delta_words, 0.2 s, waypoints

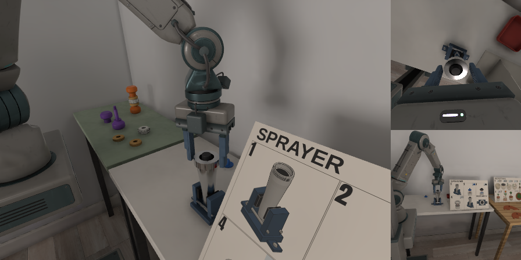R 8 260 423, 0 100 0, 89 0 -46, 66. Base. Camera 411, -3 42 91, 100 6 0

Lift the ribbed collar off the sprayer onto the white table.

R right 1 away 1 cw 31 B500500500
